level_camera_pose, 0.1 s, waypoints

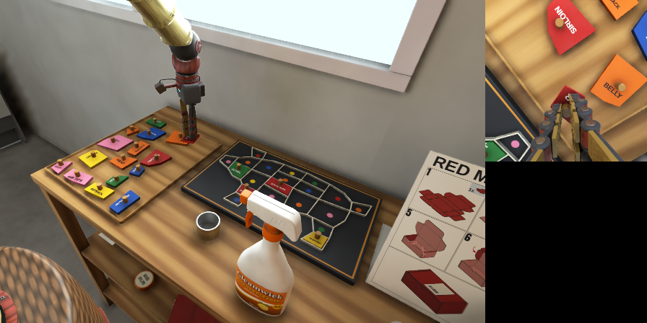R -142 500 767, 0 100 1, -43 -1 90, 10. Base. Camera 1450, 4 63 78, 100 -6 0
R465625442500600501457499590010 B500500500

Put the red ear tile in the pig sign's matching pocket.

R472625441501600501441500581000 B499500500
